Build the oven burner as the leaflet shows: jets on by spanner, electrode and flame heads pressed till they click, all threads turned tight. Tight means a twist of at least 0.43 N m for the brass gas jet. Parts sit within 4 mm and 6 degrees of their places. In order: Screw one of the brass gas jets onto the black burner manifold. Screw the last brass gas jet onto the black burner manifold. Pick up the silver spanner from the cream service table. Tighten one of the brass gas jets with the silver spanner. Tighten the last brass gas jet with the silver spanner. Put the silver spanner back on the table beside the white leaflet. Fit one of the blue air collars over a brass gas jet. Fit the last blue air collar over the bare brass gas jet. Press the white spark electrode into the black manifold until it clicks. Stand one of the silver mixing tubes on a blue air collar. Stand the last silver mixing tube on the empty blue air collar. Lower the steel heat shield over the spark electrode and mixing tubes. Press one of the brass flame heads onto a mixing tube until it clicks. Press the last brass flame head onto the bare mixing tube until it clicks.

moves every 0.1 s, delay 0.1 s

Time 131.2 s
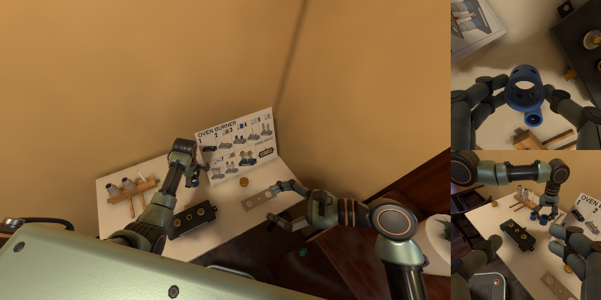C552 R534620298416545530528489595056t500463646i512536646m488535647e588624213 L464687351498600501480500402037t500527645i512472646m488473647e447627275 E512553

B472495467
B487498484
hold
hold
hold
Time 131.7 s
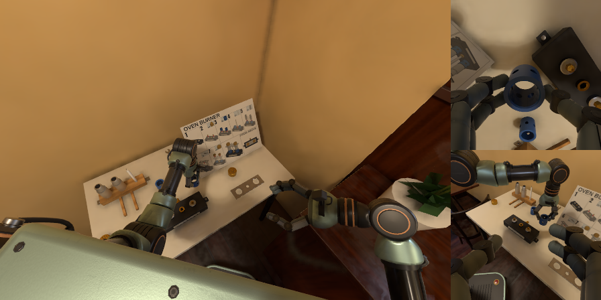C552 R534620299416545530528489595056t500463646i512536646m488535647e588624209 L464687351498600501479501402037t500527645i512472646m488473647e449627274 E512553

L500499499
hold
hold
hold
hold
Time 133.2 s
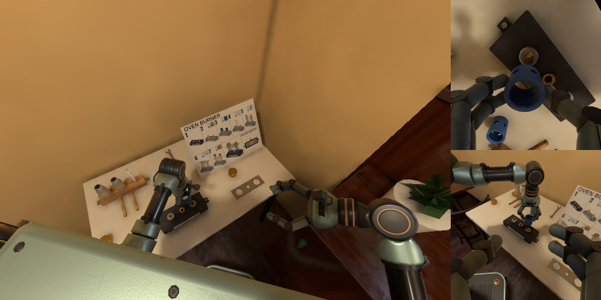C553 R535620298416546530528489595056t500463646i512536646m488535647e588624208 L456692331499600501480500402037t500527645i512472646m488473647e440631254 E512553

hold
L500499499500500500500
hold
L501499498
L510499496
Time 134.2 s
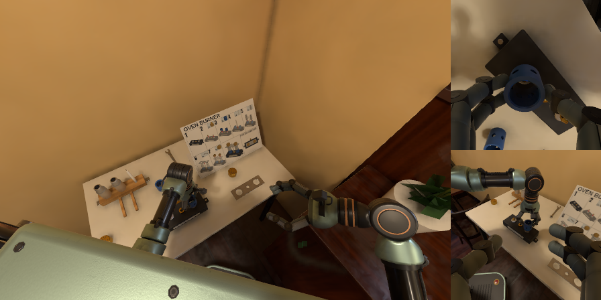C553 R534620298416545530528489595056t500463646i512536646m488535647e587624208 L462695329499600500479500402037t500527645i512472646m488473647e446631251 E512553

L499506499
L499507499
L500508499
L500509499
L500506499
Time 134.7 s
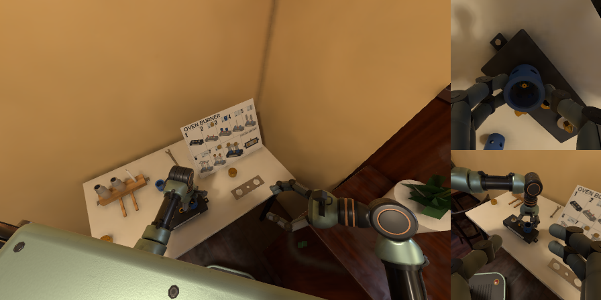C553 R534620298416546530528489595056t500463646i512536646m488535647e588624208 L462699329499600501479501402037t500527645i512472646m488473647e446631251 E512553

hold
L499500499
hold
Lt500488497i500510498m500510498
Lt500496499i500503499m500503499
Lt500501500i500499500m500499500
Lt500502500i500498500m500498500
Lt500503500i500497500m500497500
Lt500504500i500496500m500496500
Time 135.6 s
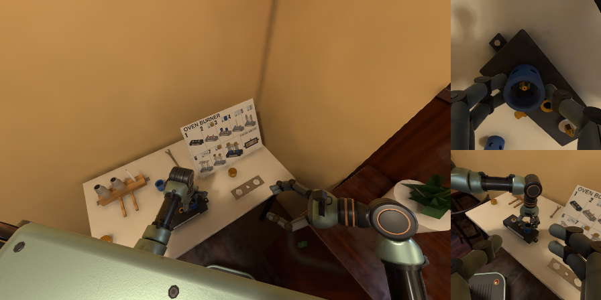C553 R534620298416546530528489595056t500463646i512536646m488535647e588624208 L462701329499600501479501402042t500530646i512470646m488471647e446631251 E512553

Lt500507500i500493500m500493500
Li500495500
Li500497500
hold
L500498500
L500489500
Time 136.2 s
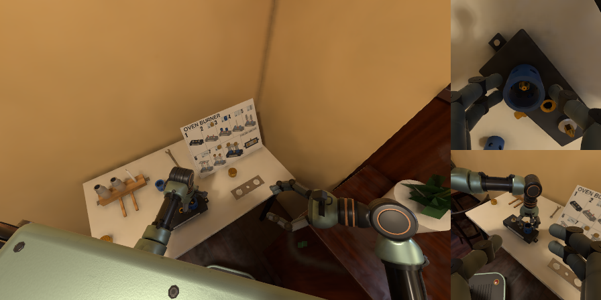C553 R534620298416546530528489595056t500463646i512536646m488535647e588624208 L462701329499600501479501402055t500536645i512464646m488464647e446631251 E512553

L500479499
L499475499
L499479499
L499487499
hold
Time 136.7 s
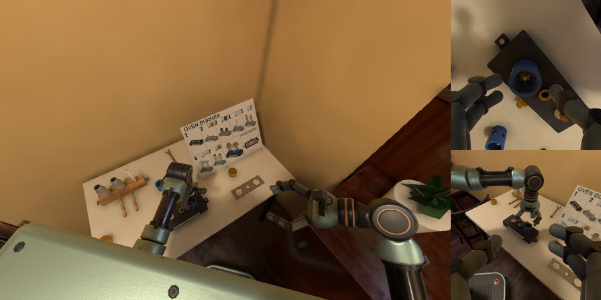C553 R534620298416546530528489595056t500463646i512536646m488535647e588624208 L462692329499600501479501402055t500537645i512464646m488464647e446631251 E512553

L500499499
hold
L498499500
L490500505
L480501512
L468503519500501500500
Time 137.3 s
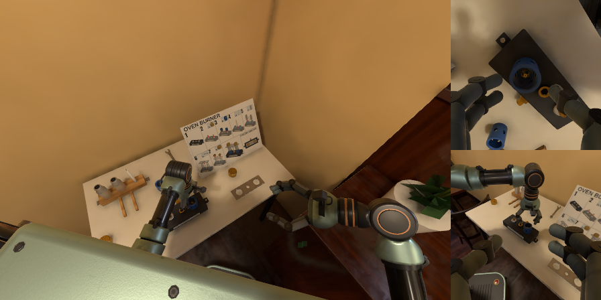C553 R534620298416546530528489595056t500463646i512536646m488535647e588624208 L461691330499600501479501402055t500537645i512464646m488464647e445631252 E512553

L459504524
L454504527
L451503530500501500500
L450503530
L449503531500501500500
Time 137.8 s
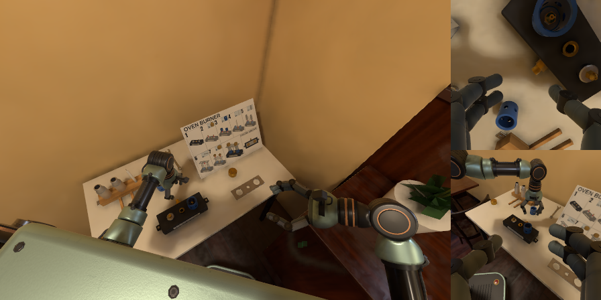C553 R534620298416546530528489595056t500463646i512536646m488535647e588624207 L439693344499600500477500403055t500537645i512464646m488464647e424626267 E512553

L453504528
L460505524
L472510516500500500500
L487514507
L497511501
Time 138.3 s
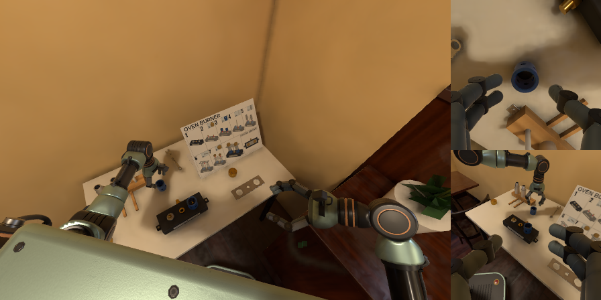C553 R535620298416546530528489595056t500463646i512536646m488535647e588624207 L419698356500600499477499403055t500537645i512464646m488464647e418620279 E512553

hold
hold
L500499498
hold
hold
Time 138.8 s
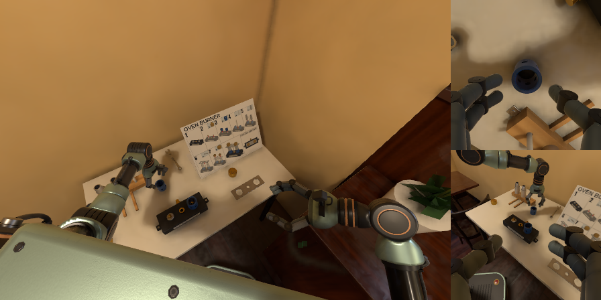C553 R534620298416546530528489595056t500463646i512536646m488535647e588624207 L418700356500600500477500403055t500537645i512464646m488464647e418620279 E512553

L500509499500501500500
L500518498
L500521498
L500518498
L500513499
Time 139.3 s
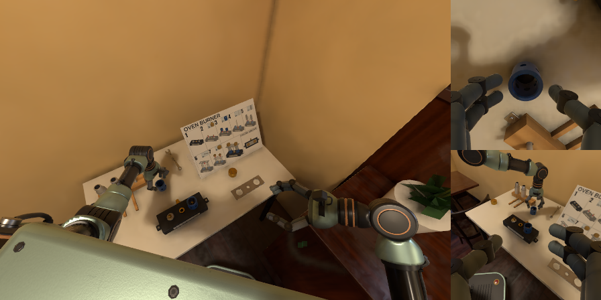C553 R534620298416546530528489595056t500463646i512536646m488535647e588624207 L418707356500600499476499403055t500537645i512464646m488464647e421620282 E512553

L500509499
L500504499
hold
L500499499501500500500
hold
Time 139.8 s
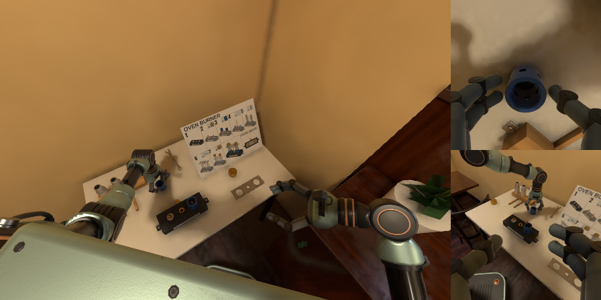C553 R534620298416546530528489595056t500463646i512536646m488535647e588624207 L418710355500600499476499403055t500537645i512464646m488464647e422620282 E512553

hold
Lt500496500i500504500m500504500
Lt500495500i500505500m500505500
Lt500495500i500505500m500505500
Lt500495500i500505500m500505500
Lt500495500i500505500m500505500
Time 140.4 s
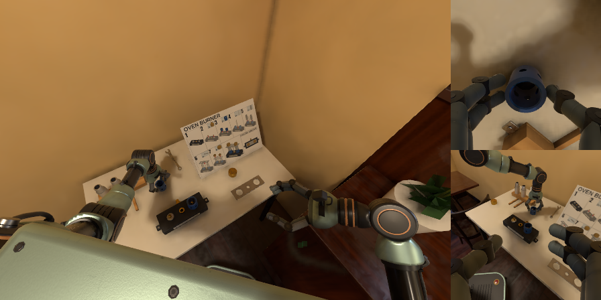C553 R534620298416546530528489595056t500463646i512536646m488535647e588624207 L418710355500600500476500403046t500532646i512469646m488469647e422620282 E512553

Lt500495500i500505500m500505500
Lt500498500i500505500m500505500
Lt500497499i500502499m500502499
Lt500490497i500506498m500506498
Lt500484495i500510497m500510497
L500497499t500483495i500512497m500512497
L500488498i500513497m500513497
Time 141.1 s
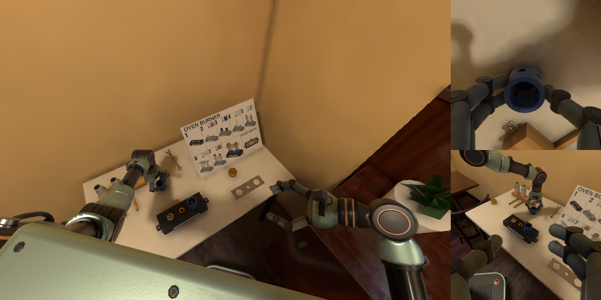C553 R534620298416546530528489595056t500463646i512536646m488535647e588624207 L418710355500600500476500403037t500527645i512473646m488473646e422620282 E512553

L501477496
L503467491
L506462484t500484495
L510467469
L516477455
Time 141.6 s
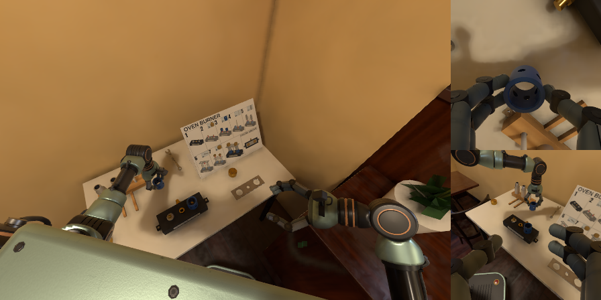C553 R534620298416546530528489595056t500463646i512536646m488535647e588624207 L420697351499600501476501403037t500527645i512473646m488473646e417621274 E512553

L520487444499501500500
L521495443
L521499445500501499500
L517500455
L512500466
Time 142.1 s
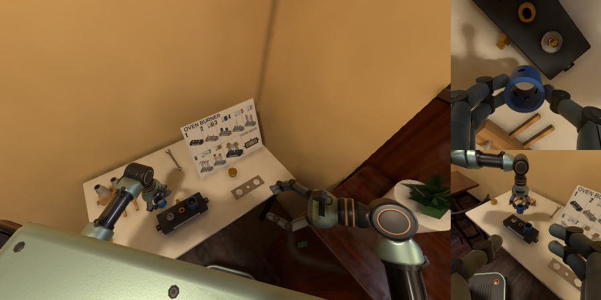C553 R534620298416546530528489595056t500463646i512536646m488535647e588624208 L430692325500600501475501403037t500527645i512473646m488473646e411623250 E512553

L509500476
L505499487
hold
hold
hold
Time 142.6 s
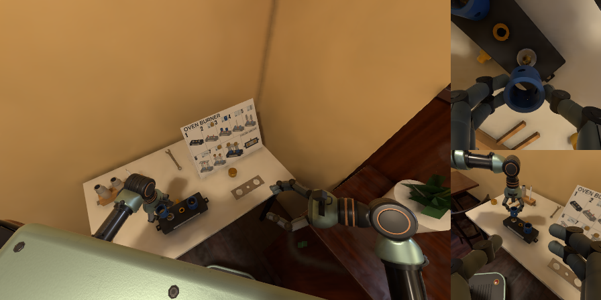C553 R534620298416546530528489595056t500463646i512536646m488535647e588624208 L433692316500600501475501403037t500527645i512473646m488473646e411623240 E512553

L510499496499501500500
L520500493
L519505493500500501500
L511510495
L504510497
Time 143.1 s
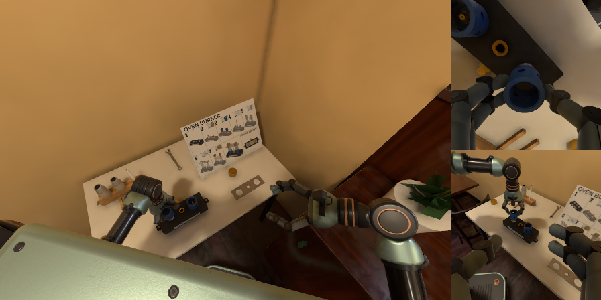C553 R534620298416546530528489595056t500463646i512536646m488535647e588624208 L439694315499600500474500403037t500527645i512473646m488473646e418625239 E512553

L501508499
L499507499
L499507499
L500508499
L500509499
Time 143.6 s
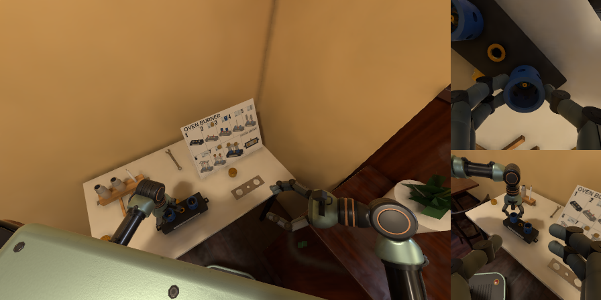C553 R535620298416546530528489595056t500463646i512536646m488535647e588624208 L440699314499600500474500403037t500527645i512473646m488473646e421626238 E512553

L500506499
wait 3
Lt500492498i500506499m500506499
Lt500499500i500501500m500501500
Lt500501500i500499500m500498500
Lt500502500i500497500m500497500
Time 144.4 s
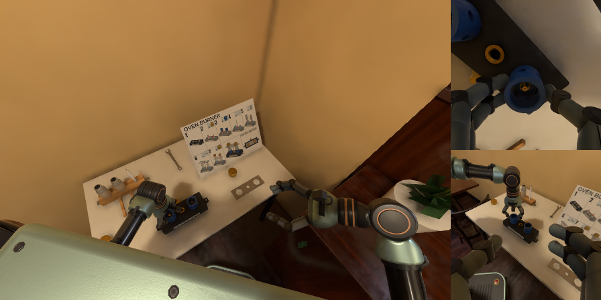C553 R534620298416546530528489595056t500463646i512536646m488535647e588624208 L439701315499600500474500403039t500528645i512472646m488473646e422627239 E512553

Lt500503500i500496500m500496500
Lt500508500i500492500m500493500
Li500494500
hold
hold
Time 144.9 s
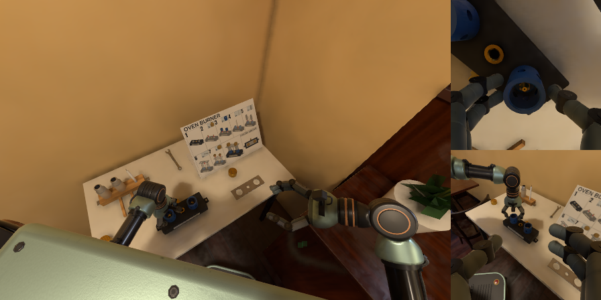C553 R534620298416546530528489595056t500463646i512536646m488535647e588624208 L439701314499600500474500403054t500536645i512465646m488465647e422627239 E512553

hold
L500494499
L500483500
L500476500
L499476499
L499483499
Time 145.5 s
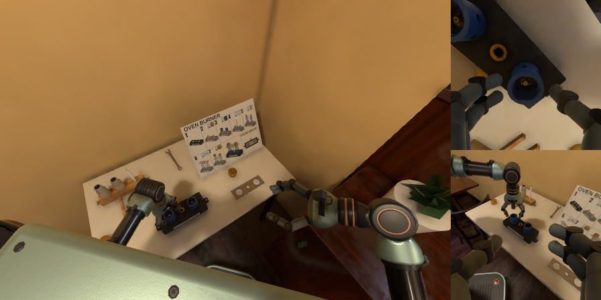C553 R534620298416546530528489595056t500463646i512536646m488535647e588624208 L440695315499600500474500403055t500537645i512464646m488464646e420626238 E512553

L500492499
hold
hold
L497486502t500496500i500504500m500504500
L493472505t500488500i500512500m500512500
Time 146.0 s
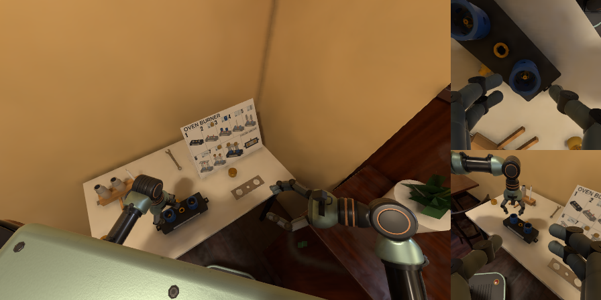C553 R534620298416546530528489595056t500463646i512536646m488535647e588624208 L440691314499600500474500403055t500537645i512464646m488464646e418625238 E512553

L487461510t500488500m500512500
L481457515t500488500i500512500m500512500
L470465524500499499500t500498500i500502500m500502500
L461479532501498499500t500493498i500506499m500506499
L454491537502498499500t500499500i500501500m500501500
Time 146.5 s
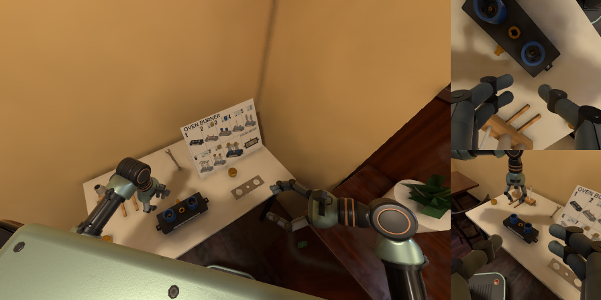C553 R534620298416545530528489595056t500463646i512536646m488535647e588624208 L431674321499600500474500403028t500523645i512477646m488478647e401618248 E512553

L453497539502498499500t500493498i500505499m500505499
L452499539502498500500t500499501i500502501m500502501
L453499539502498500500t500497499i500503499m500503499
L454498538503498500500t500502501i500500501m500500501
L454498538
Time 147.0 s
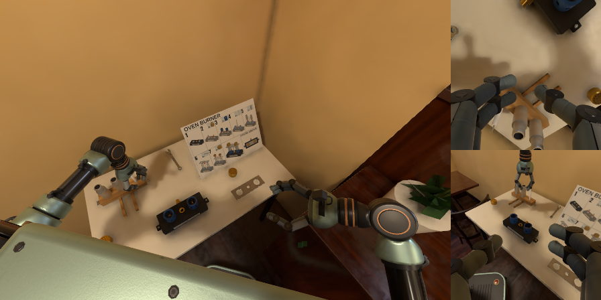C553 R535620298416546530528489595056t500463646i512536646m488535647e588624208 L405672343501600503478503402019t500518644i512481646m488482646e388605265 E512553

L455499536502499500500
L460501532502499500500
L473507522502499500500
L487512511
L497509503
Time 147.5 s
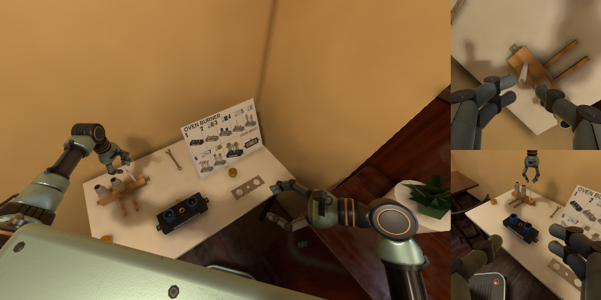C553 R535620298416546530528489595056t500463646i512536646m488535647e589624207 L387673358502600506481506402022t500520645i512481647m488481647e391604276 E512553

L500503499
hold
hold
hold
hold
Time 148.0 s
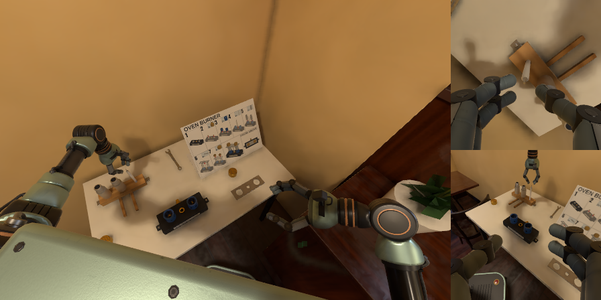C553 R534620298416546530528489595056t500463646i512536646m488535647e588624207 L385676359501600506480506402022t500520645i512481647m488481647e392605277 E512553

hold
L502498499
hold
L501498499
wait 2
L500509498501500500500
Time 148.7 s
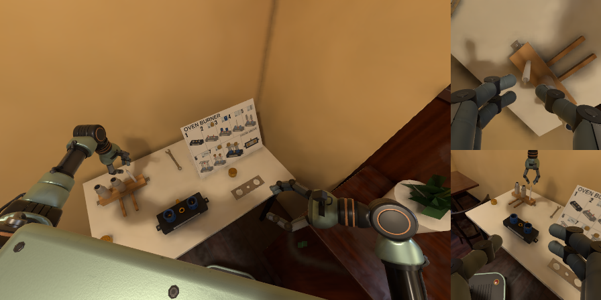C553 R534620298416546530528489595056t500463646i512536646m488535647e588624207 L386676359501600506480506402022t500520645i512481647m488481647e393605277 E512553

L500519498
L500524498501500499500
L500523499
L501523499
L501523499
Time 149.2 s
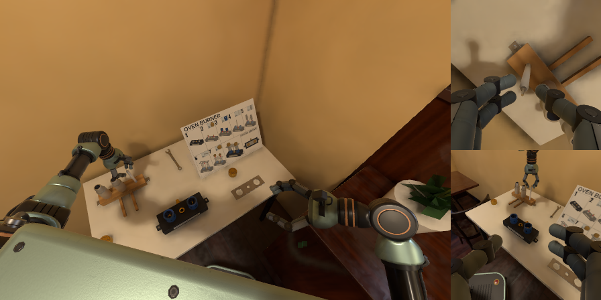C553 R534620298416546530528489595056t500463646i512536646m488535647e588624207 L385685359502600507481508402022t500520645i512481647m488481647e396608278 E512553

L501522499
L500521498
L500516499
L500511499
L501505499
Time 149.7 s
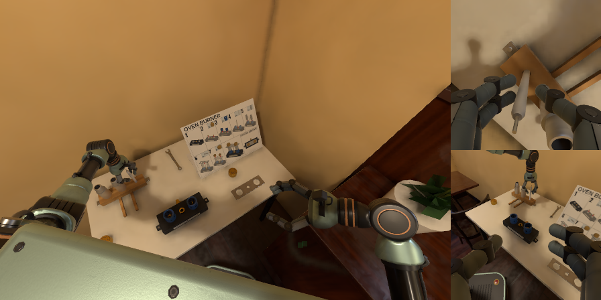C553 R534620298416546530528489595056t500463646i512536646m488535647e588624207 L386696359502600507480508402022t500520645i512481647m488481647e402610282 E512553

hold
hold
hold
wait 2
L499498499
hold
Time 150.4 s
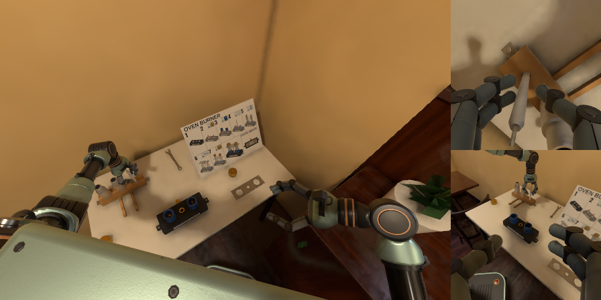C553 R534620298416546530528489595056t500463646i512536646m488535647e588624207 L386698359502600507481508402022t500520645i512481647m488481647e403611282 E512553

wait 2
Lt500496500i500506499m500506499
hold
Lt500496501i500505500m500506500
Lt500496500i500505500m500505500
Lt500495500i500504500m500505500
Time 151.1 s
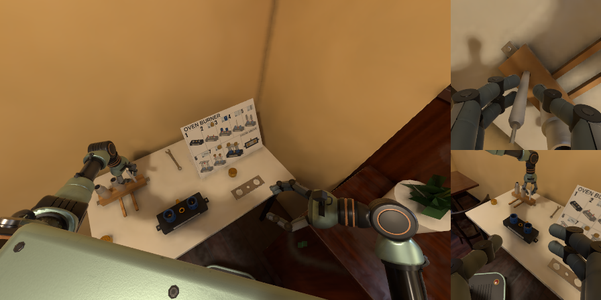C553 R534620298416546530528489595056t500463646i512536646m488535647e588624207 L385697359502600507481508402013t500517645i512486646m488486647e403610283 E512553

Lt500494500i500505500m500505500
Lt500495500i500505500m500505500
Lt500495500i500505500m500505500
Lt500500499i500505500m500501500
Lt500497499i500502499m500503499
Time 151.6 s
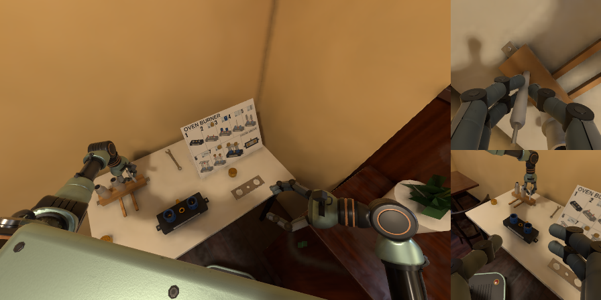C553 R534620298416546530528489595056t500463646i512536646m488535647e588624207 L385697359502600507481508402002t500511646i512492647m488492647e403610283 E512553

Lt500494497i500504497m500505497
Lt500493497i500503498m500504498
Lt500493497i500504498m500505498
hold
L501493499t500494498
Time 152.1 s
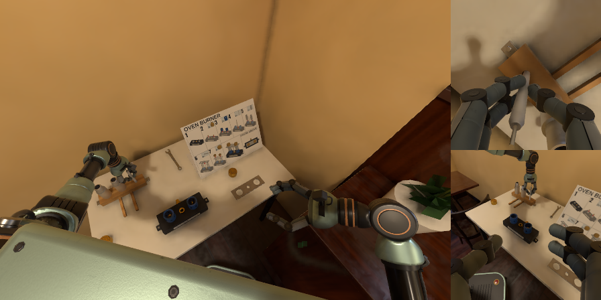C553 R534620298416546530528489595056t500463646i512536646m488535647e588624207 L385698359502600507481508402000t500510645i512492646m488494646e403610282 E512553

L501482499
L501473498
L502470498
L508470494500498500500
L519468488500496500500
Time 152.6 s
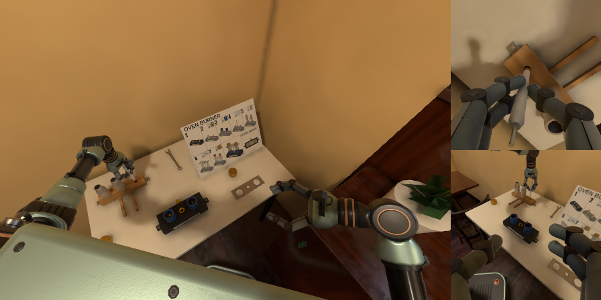C553 R534620298416546530528489595056t500463646i512536646m488535647e588624207 L386687359502600508481508402000t500509645i512492646m488494646e398609279 E512553

L532473480500494500500
L546486472500490500500
L555496467500486500500
L558499466499485499500
L558499466499485499500
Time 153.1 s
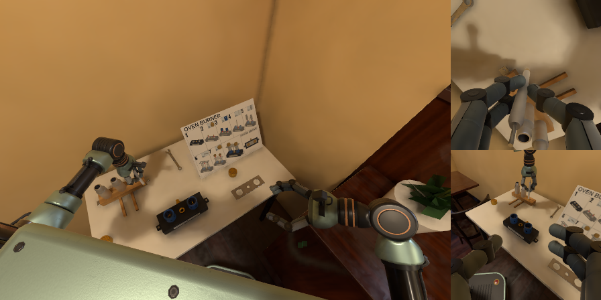C553 R535620298416546530528489595056t500463646i512536646m488535647e588624208 L407679347500600508497508400000t500509645i512492646m488494646e394610266 E512553

L558499467500485499500
L558499466500485499500
L557499466500485500500
L556499466499486500500
L554499468499486500500
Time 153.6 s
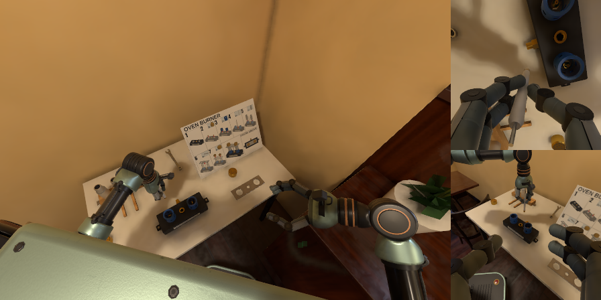C553 R535620298416546530528489595056t500463646i512536646m488535647e588624208 L439679329498600508526508404000t500509645i512492646m488494646e416625248 E512553

L544503474500489500500
L527511483500493500500
L513512492
L503507497
hold
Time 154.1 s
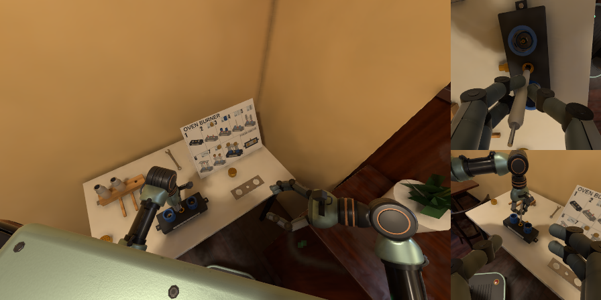C553 R534620298416545530528489595056t500463646i512536646m488535647e588624208 L451683322497600507537508407000t500509645i512492646m488495646e433629241 E512553

L499500499
hold
L500502498
L499506498
L499508498
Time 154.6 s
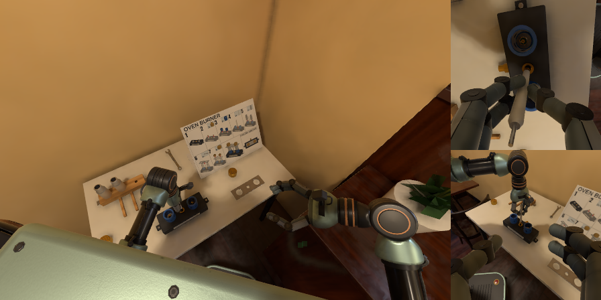C553 R534620298416546530528489595056t500463646i512536646m488535647e588624208 L451684321498600507536507407000t500509645i512492646m488495646e434629240 E512553

L499508499
L499508499
L500509499
L500507498
L500504499
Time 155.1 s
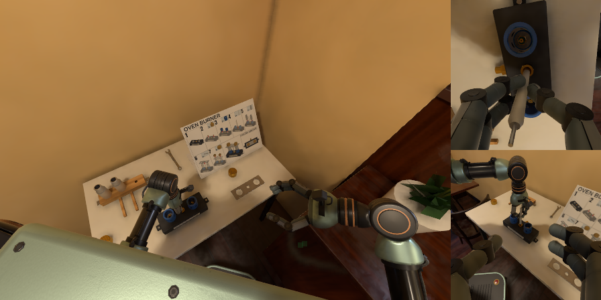C553 R534620298416546530528489595056t500463646i512536646m488535647e588624208 L451689321498600507536507407000t500509645i512492646m488495646e434629240 E512553

hold
hold
hold
L499504499498499499500t500493497i500506498m500504498
L500508498497499499500
L500511497496500499500
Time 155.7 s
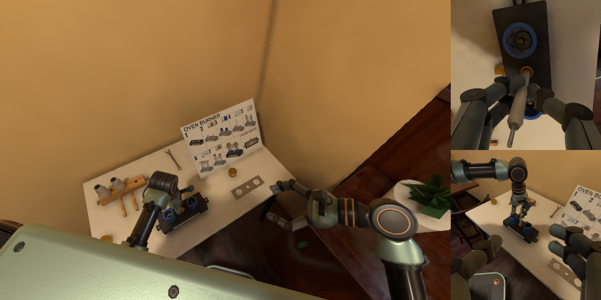C553 R534620298416546530528489595056t500463646i512536646m488535647e588624208 L451689321498600507537507407000t500508645i512492646m488495646e434629240 E512553

L500513497496500499500
L499514498496500499500
L499513498497500499500
L499513498
L499513498
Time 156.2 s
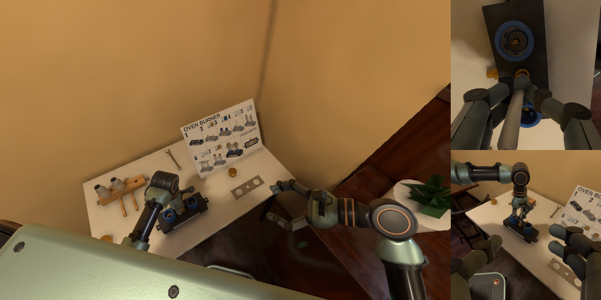C553 R534620298416546530528489595056t500463646i512536646m488535647e588624208 L452694321500600501537501407000t500505644i512497644m488498644e434630243 E512553

L500512499
L500511499
L499508499
hold
L499504498
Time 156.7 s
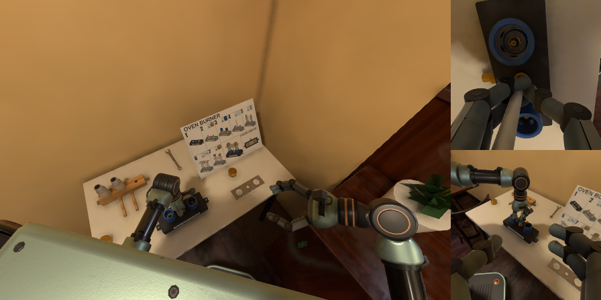C553 R534620298416546530528489595056t500463646i512536646m488535647e588624208 L452698321500600501537501407000t500505644i512498644m488498644e435630243 E512553

hold
hold
L499507498
L499510498
L499511499
L500511498
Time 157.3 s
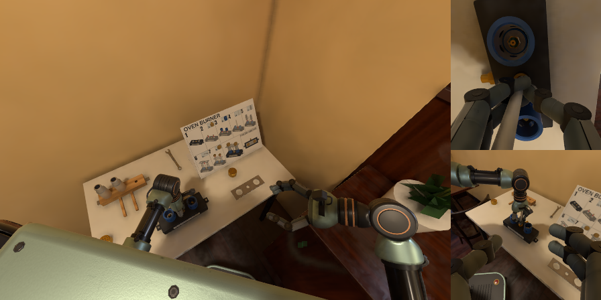C553 R534620298416546530528489595056t500463646i512536646m488535647e588624208 L452699321500600501537501407000t500505644i512498644m488498644e435630244 E512553

L499511500
hold
hold
hold
L499506500
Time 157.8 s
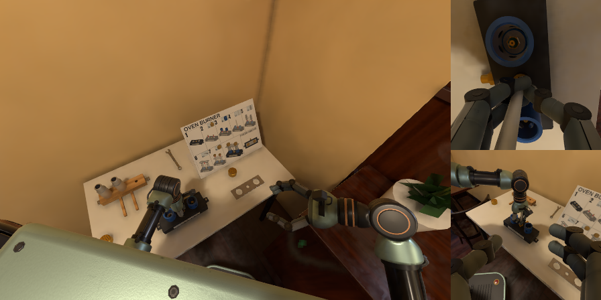C552 R534620299416545530528489595056t500463646i512536646m488535647e588624209 L452700322500600503537503407000t500505644i512498644m488498644e435630244 E512553

L499502500
L499498500
L499495500
L499495501m500502500
Lt500497499
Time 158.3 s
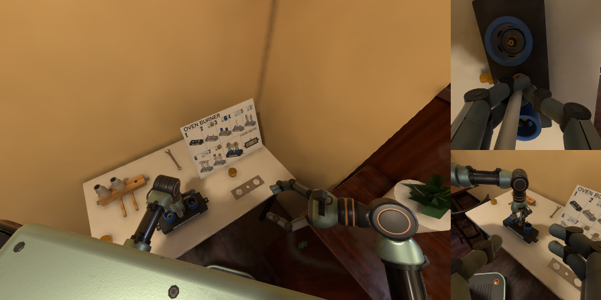C553 R534620298416546530528489595056t500463646i512536646m488535647e588624208 L452699320500600501537501407000t500504643i512497645m488497645e435630242 E512553

L499496501i500502499
Lt500496499m500503499
Lt500497499
Lt500502500i500497500m500498500
Lt500511501i500489501m500489501
Lt500517502i500484502m500483501
Lt500515501i500483501m500483501
